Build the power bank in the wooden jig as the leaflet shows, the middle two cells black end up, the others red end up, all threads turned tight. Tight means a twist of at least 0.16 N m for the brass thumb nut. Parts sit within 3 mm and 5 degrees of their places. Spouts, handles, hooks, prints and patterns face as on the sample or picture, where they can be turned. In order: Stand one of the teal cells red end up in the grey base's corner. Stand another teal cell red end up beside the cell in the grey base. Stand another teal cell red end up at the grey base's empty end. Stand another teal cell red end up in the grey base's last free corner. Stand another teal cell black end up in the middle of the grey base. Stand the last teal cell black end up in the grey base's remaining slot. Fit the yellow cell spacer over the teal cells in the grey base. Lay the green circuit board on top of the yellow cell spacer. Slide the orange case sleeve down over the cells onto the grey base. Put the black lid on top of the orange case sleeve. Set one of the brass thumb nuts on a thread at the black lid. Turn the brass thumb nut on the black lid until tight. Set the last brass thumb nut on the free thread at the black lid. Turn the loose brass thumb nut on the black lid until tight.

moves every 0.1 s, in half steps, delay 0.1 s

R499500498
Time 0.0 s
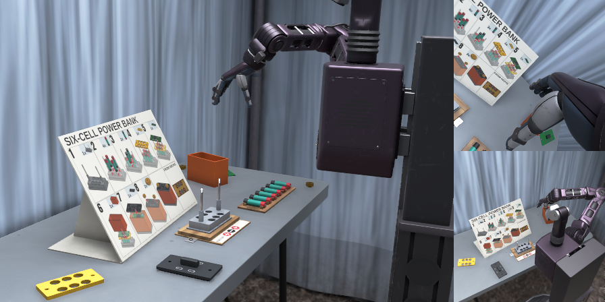C514 R505551604500600500406500533081t513490603i518589604m503590605r489590602l476588586e583509636

Rm500499500
Ri498500500m500484499r500491501l500498501
Ri496500500m500463488r500464495l502480506
Ri496500500m501453468r502446473l505455497
Ri497500500m502465463r502457456l506449473
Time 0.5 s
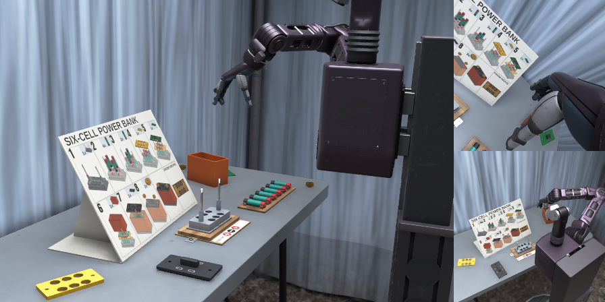C514 R505551604500600500406500533073t513490603i515589604m503562599r489565601l477575591e583509636

Rl503468461
Rl502489471
Rm500499494l501499488
Rr500500496l501500495
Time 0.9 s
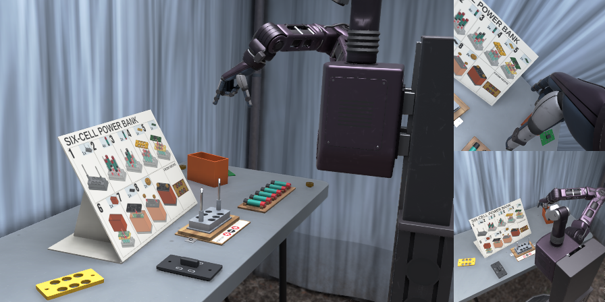C514 R505551604500600500406500533061t513489603i513589604m505537566r491533559l482532554e583509636

Rm500500497r500501497l500501497 B497498500
Rr500501497l500501497 B488491499
Rr500500499 B476482499
B464474499
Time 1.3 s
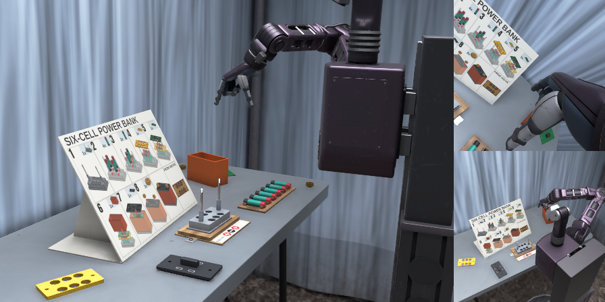C514 R510552605501600500406501533061t513489603i513589604m505537563r491534556l482533550e589509638

B456469498
B451465497
B450463497
B453465498
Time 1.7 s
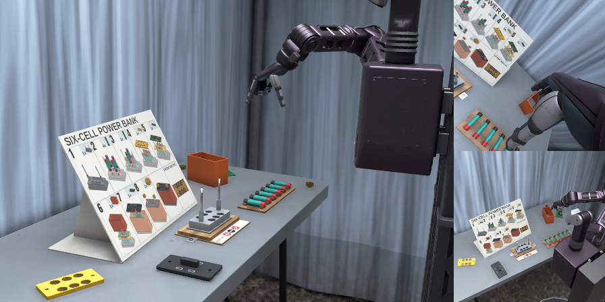C514 R535551613500600500406500534061t513489603i513589604m505537563r491534556l482533550e613509644

B457469498
B465475499
B477483499
B490492500
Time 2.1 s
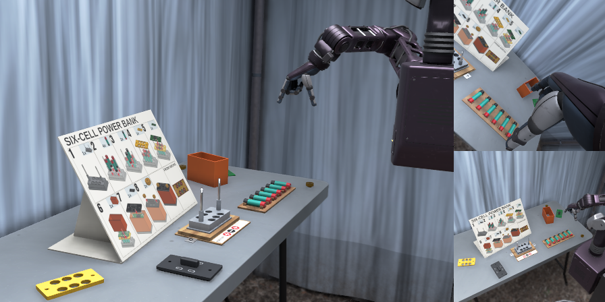C514 R553551618499600500406500534061t513489603i513589604m505537563r491534556l482533550e628509648

hold
hold
hold
hold
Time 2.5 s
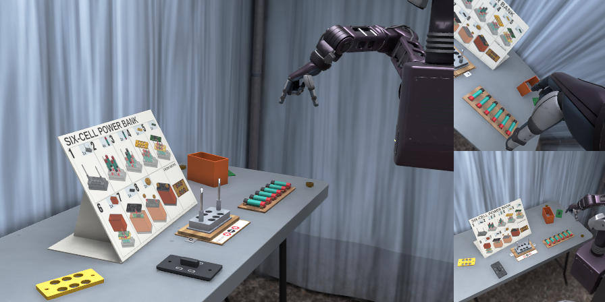C514 R552551618500600500406500534061t513489603i513589604m505537563r491534556l482533550e631509649

hold
hold
hold
R497498503503492501500t500503501i500497501
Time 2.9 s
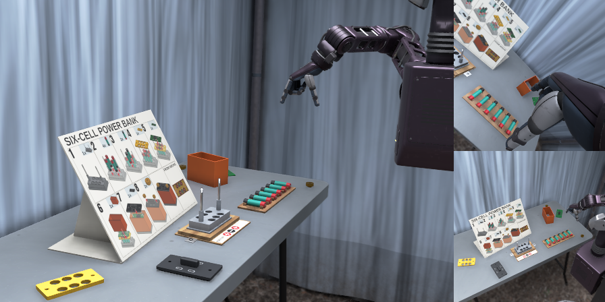C514 R553551619500600500406500534061t513489603i513589604m505537563r491534556l482533550e631509649

R500498511504482500500t500505501i500496501e512534510
R498514518505470502500e518554514
R498532522508462503500t500507501i500493501e525568516
R497544525510458505500t500506500i500494500
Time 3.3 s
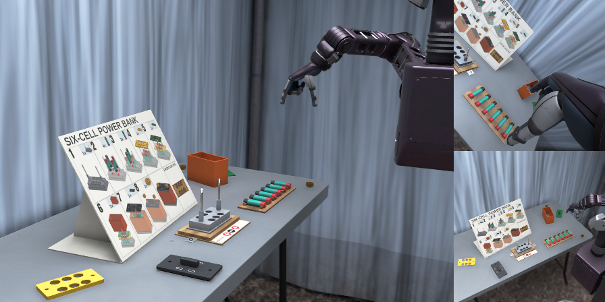C514 R553554622498600503402498518052t513495604i513583605m505537563r491534556l482533550e634517652

R497544527510458505500i500494500
R498544524510458503500t500504500i500496500
R498542524508458503500t500505500i500494500
R498542524510456503500t500505500
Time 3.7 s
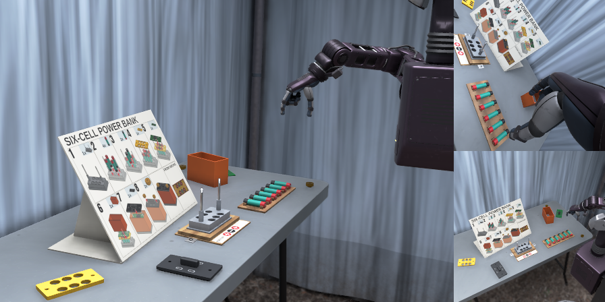C514 R552561627495600508400495493043t513501605i513577605m505537563r491534556l482533550e638525653

R498542524510456503500t500504500i500495500
R498544524510456503500t500504500i500495500
R497542525508458505500t500504500i500495500
R497540525510458505500i500495500
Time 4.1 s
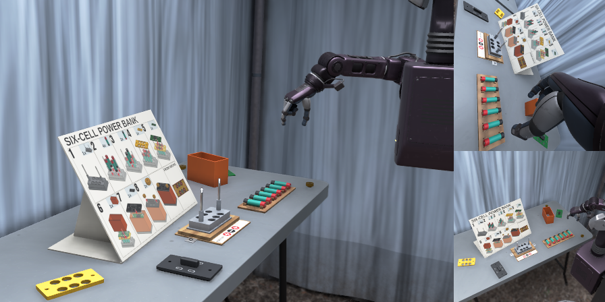C514 R552570633489599511408494462033t513507605i513569605m505537563r491534556l482533550e642531653

R498540524510458505500t500503500i500495500
R498542524510456503500t500504500i500495500
R498544524510456503500t500504500i500495500
R497544527510456505500t500504500i500495500e484506504
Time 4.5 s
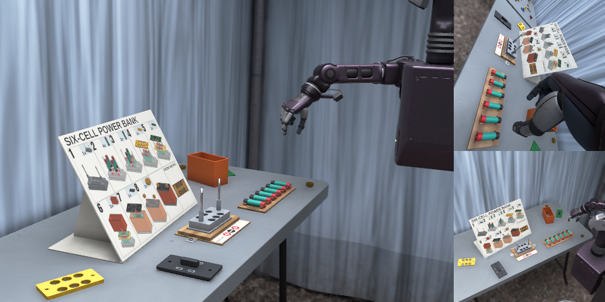C514 R551578638484598513422495437026t513511605i513563605m505537563r491534556l482533550e641532653

R497542527510458505500t500504500i500495500e482506505
R497542527510456505500t500504500i500495500e477504507
R498542524510458503500t500505500i500495500
R498542522510462503500t499505500i499495500
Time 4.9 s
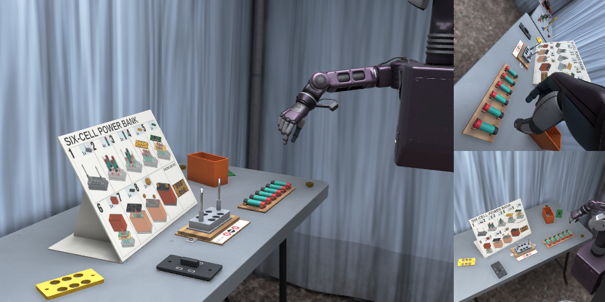C514 R551587643477596513443498418019t513515605i513557605m505536563r491534556l482533550e636532654

R499534520508468503500t500505500i500495500
R499520513505480502500t500505500i500495500
Rt500505500i500494500
Rt500505500i500494500
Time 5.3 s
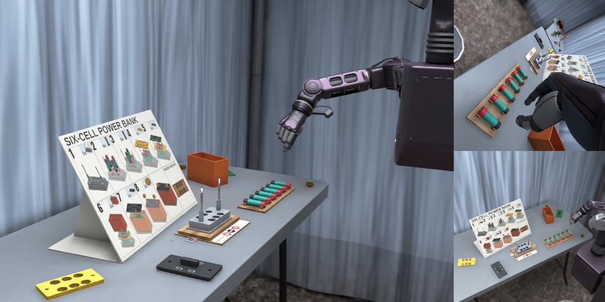C514 R550591646474596513455500411010t513521605i513551606m505536563r491534556l482533550e633533654

Rt500505500
Rt500505500
Rt500505500
Rt500505500
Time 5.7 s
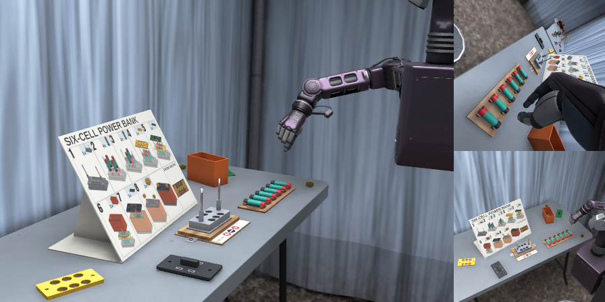C514 R550591646474596513455500411003t513526605i513547606m505536563r491534556l482533550e633533654

R500498496t500503499i501497499
Rt500507497i501492497m500500498r500500498l500500499
Rt500502500i500501500m500500499r500500499l500500501
Rm500500501r500501500l500500501
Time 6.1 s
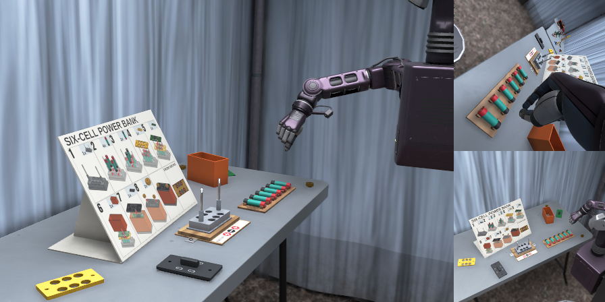C514 R550591646474596513455500411000t513532603i514543604m505537562r491534555l482533549e633533654

Rm500500501r500500501l500500501
hold
R505500496
R512498493
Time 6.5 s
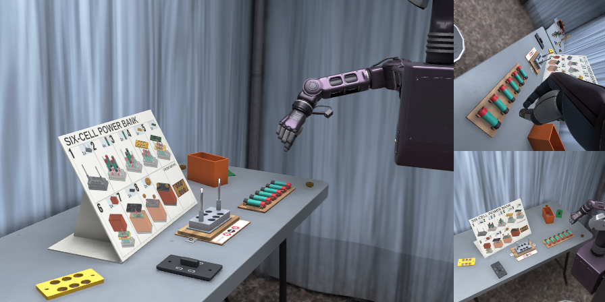C514 R550591646474596513455500411000t513532604i514547605m505537563r492534556l482533550e633533654

R524516489
R536550486
R534584487
R521600492
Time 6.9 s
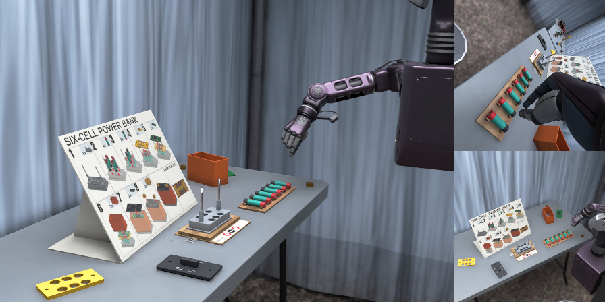C514 R555597644474596513455500411000t513532604i514547605m505537563r492534556l482533550e637534654

R507592495
R501570497
R501542497
R501518497
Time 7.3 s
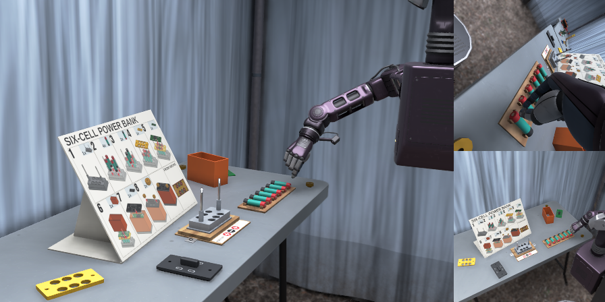C514 R557614644474596513455500411000t513532604i514547605m505537563r492534556l482533550e633538654

hold
hold
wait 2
R499514498
R498528501
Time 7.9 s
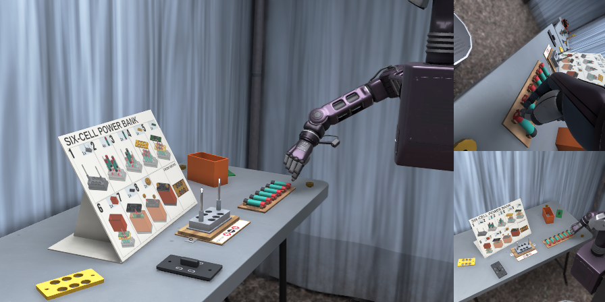C514 R557614643474596513455500411000t513532604i514547605m505537563r492534556l482533550e633538654

R493530503
R486518508
R479506508
R479500508t500494500i499506500
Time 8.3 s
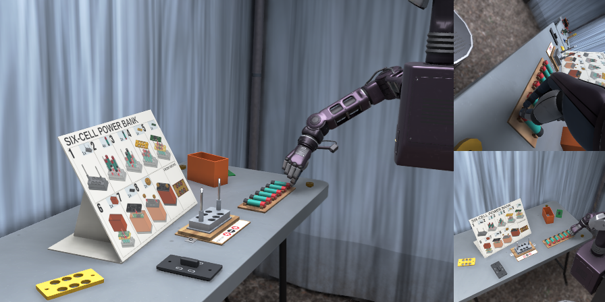C514 R555619645474596513455500411000t513532604i514547605m505537563r492534556l482533550e628540654

Rt500488500i499512500
hold
hold
hold
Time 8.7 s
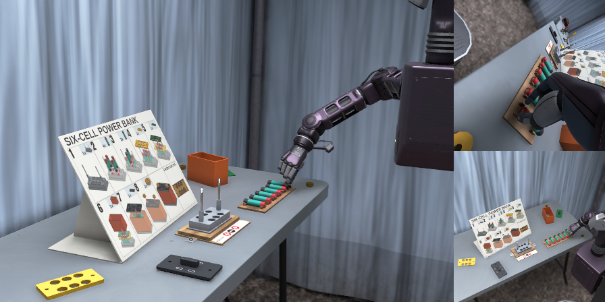C514 R553619646474596513455500411011t513523605i513557605m505537563r492534556l482533550e627540654

hold
R500500500
R494504502
R489508504
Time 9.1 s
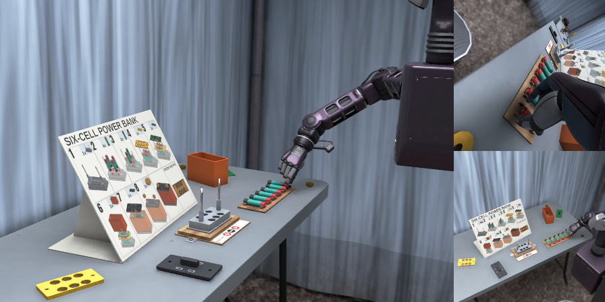C514 R553620646474596513455500411015t513520604i513559605m505537563r492534556l482533550e626540654

R485510506
R485510506
hold
R496502500
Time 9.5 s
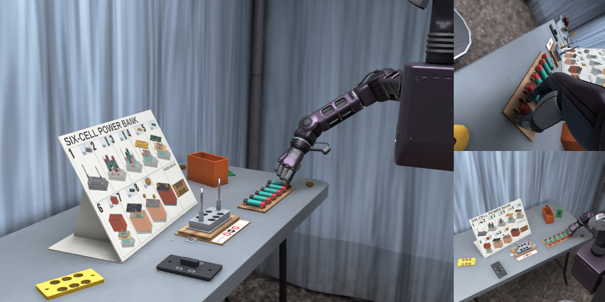C514 R550622647474596513455500411015t513520604i513559605m505537563r492534556l482533550e623541654

hold
Rt500506500i500495500
hold
Ri500495500
Rt500505500i500495500
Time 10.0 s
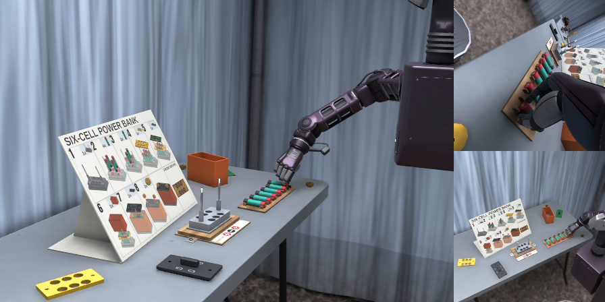C514 R550622647474596513455500411010t513524605i513556605m505536562r492534556l482533550e623541654

Rt499500500i501495500
Rt500499500i500496500
Rt500503499i500497499m500500499r500500499l501500499
Ri500498499m500500498r500500498l501500498
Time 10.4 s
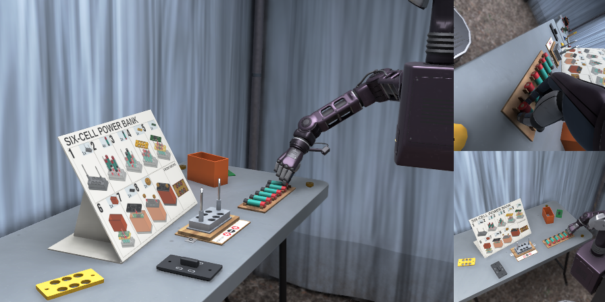C514 R550622647474596513455500411008t512524605i513552606m505536562r492534556l482533550e623541654

Rt501506499i501497499
hold
Ri500497499m500500499l500500499
Rt500504499r500501499
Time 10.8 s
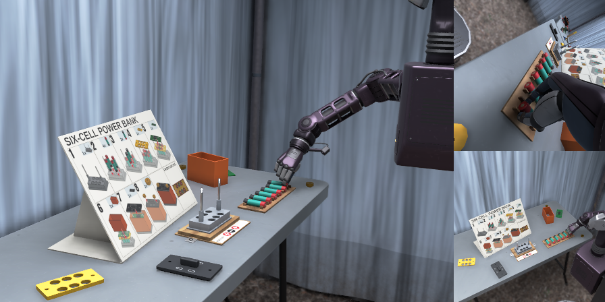C514 R550622647474596513455500411007t513525605i513552606m505537561r492534554l482533549e623541654

R499492498
R499482498
R499472498
R498468501
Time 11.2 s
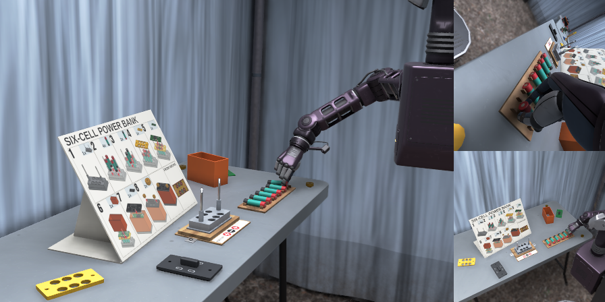C514 R550620647474596513455500411007t513525605i513553605m505537560r492534553l482533548e623541654

R498466501
R496466500
R496466500
R496470500
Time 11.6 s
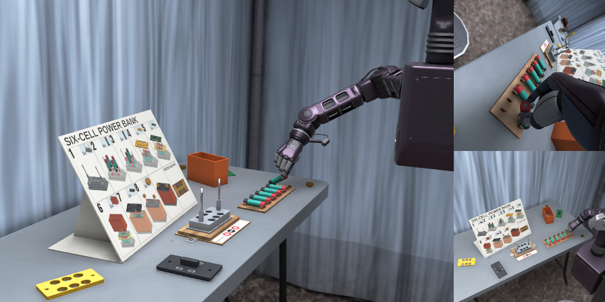C514 R550614647474596513455500411007t513525605i513553605m505537560r492534553l482533548e626539654

R496476501
hold
hold
hold
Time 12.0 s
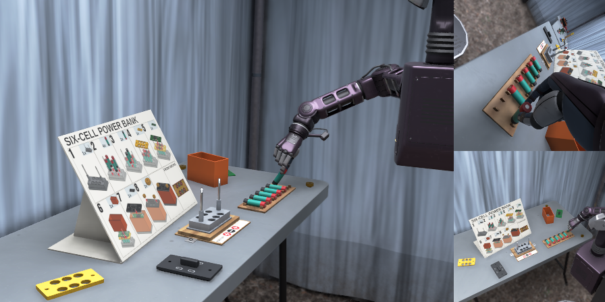C514 R549610648474596513455500411007t513525605i513553605m505537560r492534553l482533548e626538654

R498480494t501506499i501495499
R494462489499504498500t500509498i501492498m500500498r500500498l500501499
R481446467495512498500i501491498m500500497l500500498
R468446444492520497500r500500498l500500498
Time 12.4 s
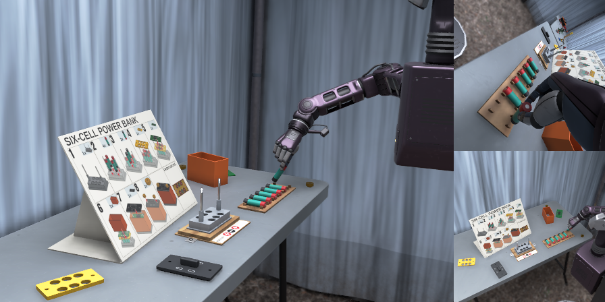C514 R548606647475596513454500411006t513526605i513552606m505537559r492534552l482533547e627537654

R452452420488528496500t501509498m500500497r500500498l500500498
R441458407485534493500
R437464398482538492500
R437464398482540492500m500500498r500501498l500501499
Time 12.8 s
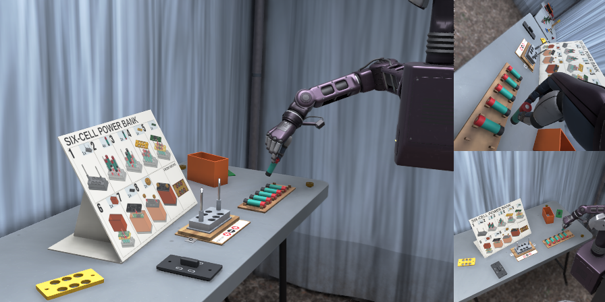C514 R538596629481598509435495424006t513526605i513552606m505537556r492534550l482533545e620532654

R439464401483540494500e434470491
R439464401483540494500e429476487
R441466401483540494500
R441468402482542492500
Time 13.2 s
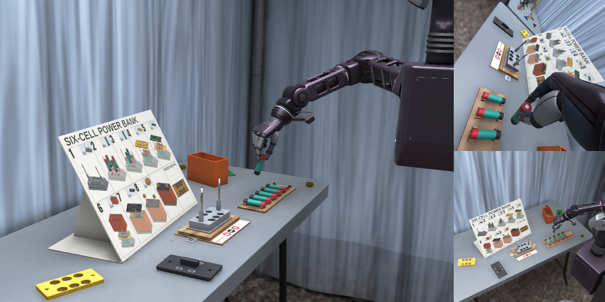C514 R528591613487599503420491441006t513526605i513552606m505537554r492535548l482534544e610528652

R442466404483542494500
R441466402483542494500
R441466402483542494500
R440466403483540494500
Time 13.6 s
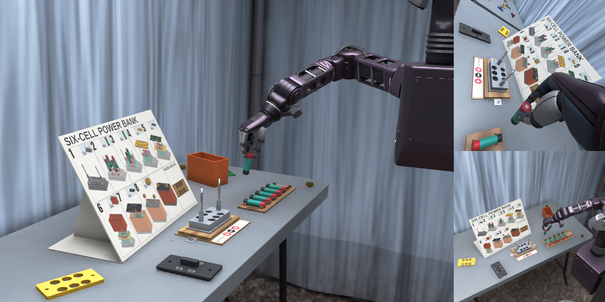C514 R517584594491600495407490465006t513526605i513552606m505537554r492535548l482534544e594524647

R440466403483540494500e412490444
R441466401483540494500e413486435
R440466399483542494500e414486426
R441472401483540494500e417492418
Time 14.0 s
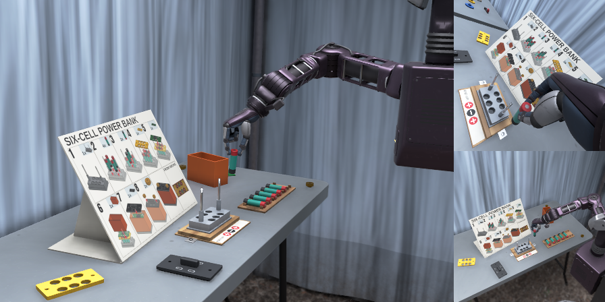C514 R504577573494599485400493495006t513526605i513552606m505537554r492535548l482534544e573522632

R445490407483536494500
R453514422487530494500
R468540444490520497500
R480556465496512500500
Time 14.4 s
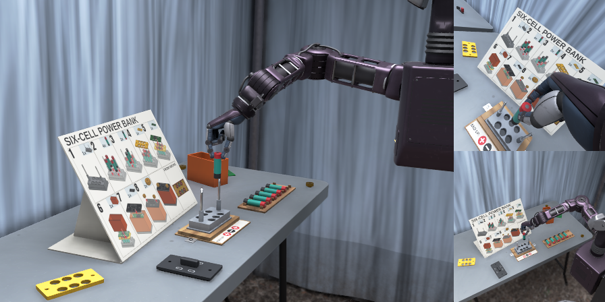C514 R495579558495597477401498516006t513526605i513552606m505537554r492535548l482534544e561525618

R494560483498506501500
R500550494e493526492
R501528497
R501512497
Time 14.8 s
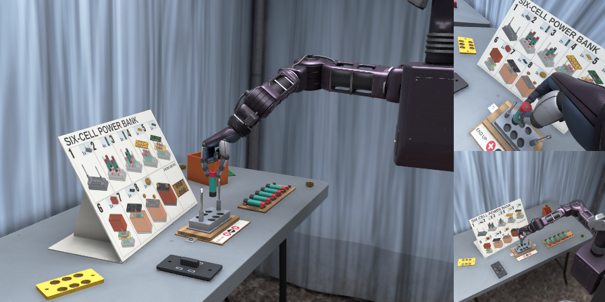C514 R494588556494597476402498518006t513526605i513552606m505537554r492535548l482534544e559530616

hold
hold
hold
R500514500496500501500
R500530500493500503500
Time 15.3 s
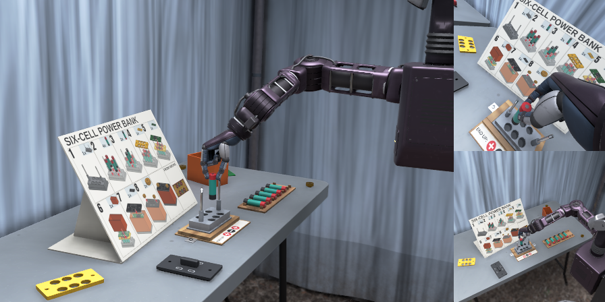C514 R494589556493597476402498518006t513526605i513552606m505537554r492535548l482534544e559531616

R500548500
R501556497497500503500
R501552497
R503542497
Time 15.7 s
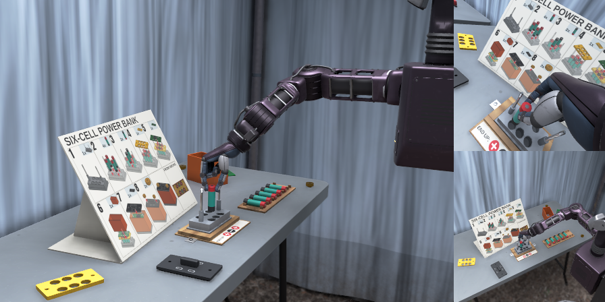C514 R494599556492596473402497518006t513526605i513552606m505537554r492535548l482534544e559540616

R502530499
R501526497
R501522497
R501520497e498510494
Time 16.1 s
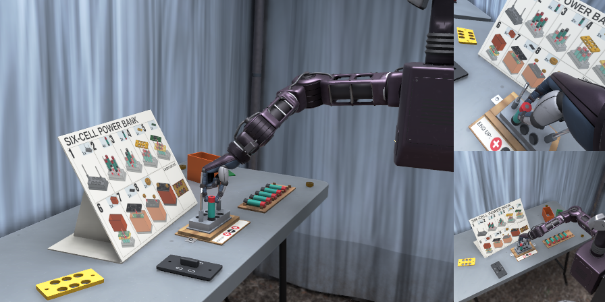C514 R494605556492596473402497518006t513526605i513552606m505537554r492535548l482534544e559544616

R501512497e499504496
Re499500498
hold
hold
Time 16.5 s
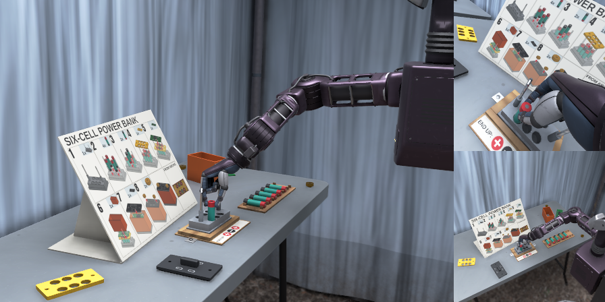C514 R494607556492596473402497518006t513526605i513552606m505537554r492535548l482534544e559544615

Rt501504499i501496499
Rt501500500i500499500
R502496499t500498500i500502500
Rt500496500i500504500
Rt500494499i500506499m500500502r500500502l500500501
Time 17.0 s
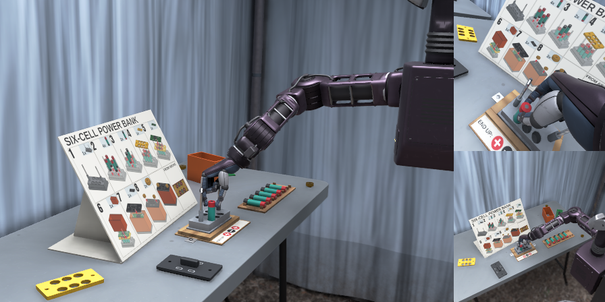C514 R494606556492596473402497518009t513524605i513554606m505537554r492535548l482534544e559544615

Rt500496499
Rt500498500i500502500m500500506r500499505l501498503
R501490497l501498503
R501474497t500501500i500499500m500500502r500499504l500500502
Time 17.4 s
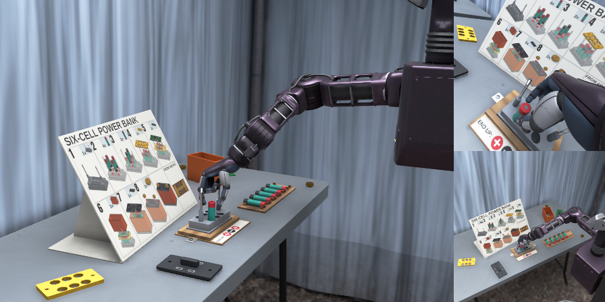C514 R494606556492596473402497518015t513520605i513559606m505537558r492534552l482533546e559544615

R503454503502498499500m500500502l500500501
R508438510503496501500r500500502l500500501
R517432521505490502500
R529436538508482503500m500500502l500500501
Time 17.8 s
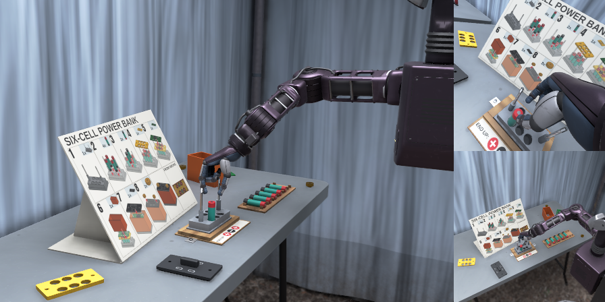C514 R495597557492596474401496517014t513521604i513558605m505537561r492534555l482533548e560539617

R541452557512474504500t500504500i500495500l500500502e546448559
R550472571515468505500e557454564
R553488578515464507500t500504500i500495500e566464567
R555498577515464507500t499504500i500494500
